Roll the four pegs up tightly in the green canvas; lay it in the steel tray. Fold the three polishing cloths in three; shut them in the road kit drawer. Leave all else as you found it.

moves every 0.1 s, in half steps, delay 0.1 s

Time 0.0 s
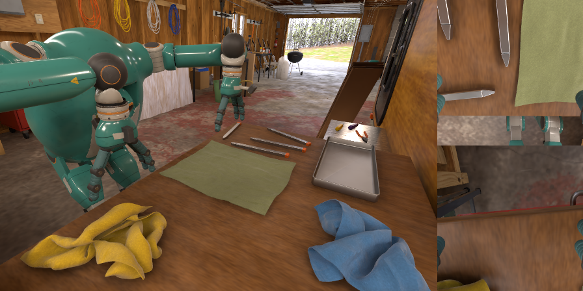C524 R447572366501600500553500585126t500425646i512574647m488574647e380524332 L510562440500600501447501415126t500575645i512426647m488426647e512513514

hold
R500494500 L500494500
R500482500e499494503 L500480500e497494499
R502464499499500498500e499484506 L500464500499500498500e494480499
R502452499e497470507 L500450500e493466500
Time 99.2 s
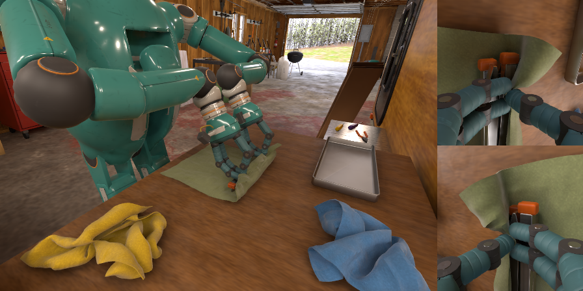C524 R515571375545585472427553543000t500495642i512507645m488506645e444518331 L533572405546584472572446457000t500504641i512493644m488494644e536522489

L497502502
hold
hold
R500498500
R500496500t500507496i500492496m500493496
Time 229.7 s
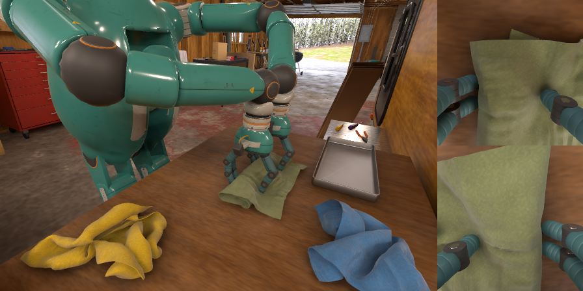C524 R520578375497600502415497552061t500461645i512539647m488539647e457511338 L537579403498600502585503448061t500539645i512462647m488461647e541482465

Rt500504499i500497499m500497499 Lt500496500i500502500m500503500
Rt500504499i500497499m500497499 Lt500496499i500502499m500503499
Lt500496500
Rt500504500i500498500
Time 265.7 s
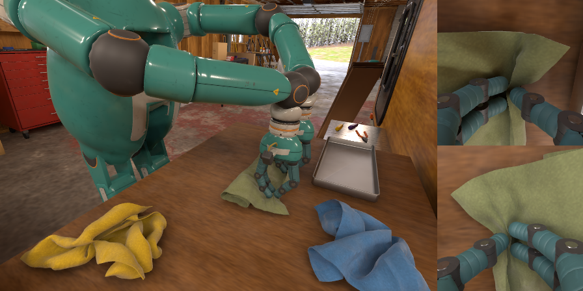C524 R535578366501600500415501552000t500490645i512507647m488507647e463509344 L551579396500600500585500448002t500508646i512490646m488490646e538484459

Rt500505500i500494499m500494499 Lt500499499i500505500m500505500
Rt500506497i500494497m500494497 Lt500500499i500506500m500505500
R499508498t500518491i500485493m500485493 Li500506500m500506500
Rt500527483i500477487m500477487 L501506502i500501499m500506499
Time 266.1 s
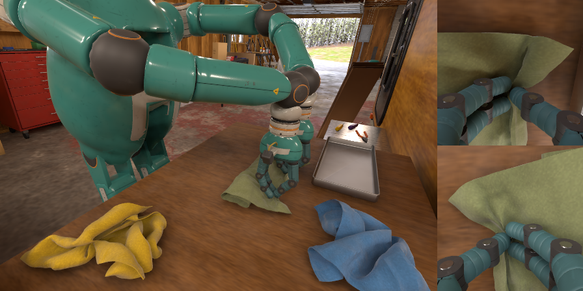C524 R535578366501600500415501552000t500492646i512504647m488504647e464509345 L551579396500600500585500448000t500509646i512494647m488494647e538484459

R499506498t500529481i500476486m500475486 Lt500493497i500505498m500505498
L503506501t500481491i500513494m500512494
Rm500476486 L501504502t500472483i500521489m500520488
Rt500529482 Lt500470481i500523487m500522487
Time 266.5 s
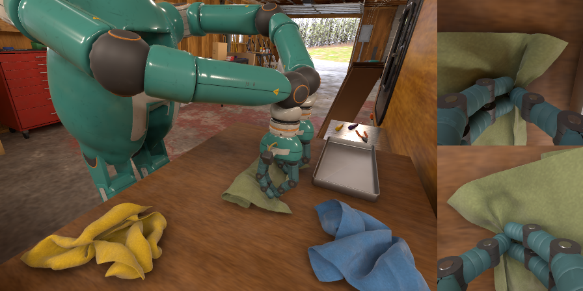C524 R535578366501600500415500552000t500493645i512503647m488504647e463509344 L551579396500600500585500448000t500508646i512495647m488496647e538484459

L501504502
Li500521488
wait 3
R497494499 L501490502
R493482500499500503500 L499476503501498502500
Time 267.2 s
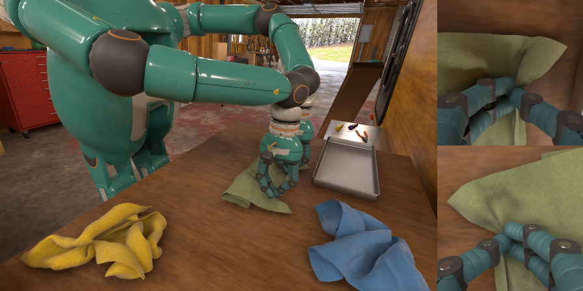C524 R535578366501600500415500552000t500493645i512503647m488504647e463509344 L551579396500600500585500448000t500507645i512496646m488497646e538484459

R489460502 L495456503
R485446507 L486446508
R479442511 L480440513
R473442514 L473442517
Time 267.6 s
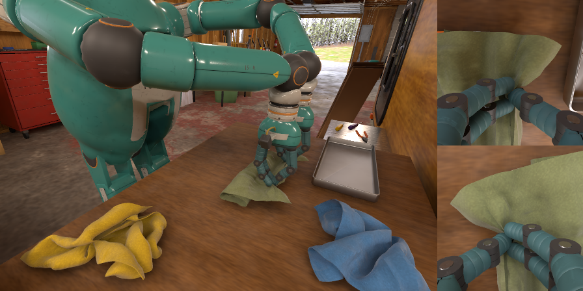C524 R532568367500600500414500552000t500493645i512503647m488504647e463505342 L549569397500600500586500448000t500507645i512496646m488497646e539478462

R468446517 L469448522
R463452523 L464454525
R458460526501500502500 L459460528
R453466527 L454464528
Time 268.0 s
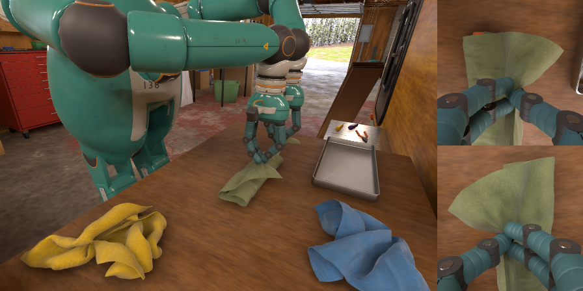C524 R526558371500600500414500552000t500493645i512503647m488504647e459500337 L542559401500600500586500448000t500507645i512496646m488497646e540468467

R450472529 L451472531
R447480533 L447482533
R446494534 L447494535
R444506535e484504486 L447506535e497480511
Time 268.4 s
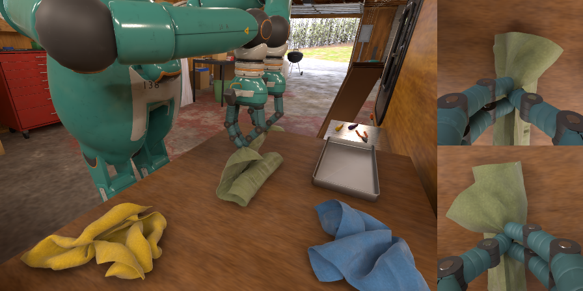C524 R514551379500600500414500552000t500493645i512503647m488504647e456499333 L530552408500600500586500448000t500507645i512496646m488497646e539460473

R443516533 L446516534
R446522531 L447524533
R449530532 L451530531
R452536530 L454536528
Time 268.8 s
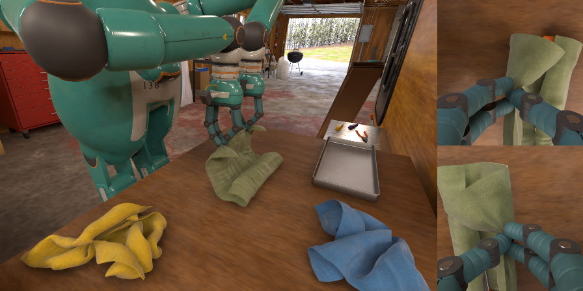C524 R503554385500600500414500552000t500493645i512503647m488504647e453501330 L520555415500600500586500448000t500507645i512496646m488497646e539458475

R458544526 L458546526
R463550523 L463550523
R469552519 L470554521
R475554516 L475556516
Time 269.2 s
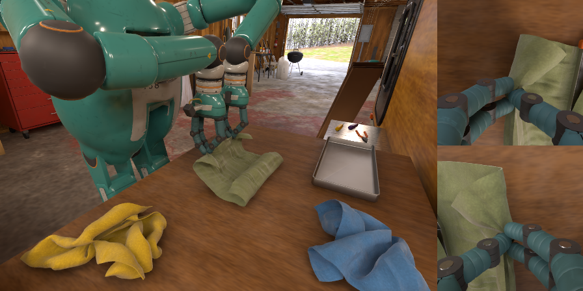C524 R493565391500600500414500552000t500493645i512503647m488504647e450507330 L510566421500600500586500448000t500507645i512496646m488497646e540461473

R480552513 L480552513e501532478
R483546511t500528482 L484546512t500472482m500520488
R482534509t500520488i500485491m500484491 L483536511t500480488i500514492m500513492
R483522511t500505496i500500497m500499497 L483526511t500496496i500500498m500499498
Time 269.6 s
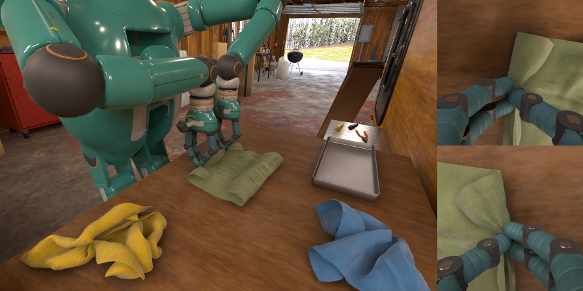C524 R489574394499600500414500552000t500493645i512503647m488504647e448514331 L506575423500600500586500448000t500507645i512496646m488497646e540468469

R486512508t500493500i500511500m500510500 L486512508t500508500i500490501m500489501
R492504505t500497501i500506500m500505500 L493504507t500505501i500494501m500493501
R493500504t500488502i500514501m500513501 L493500504t500513501i500486501m500485501
R492500505t500488500i500512500m500512500 L493500504t500511500i500488500m500488500
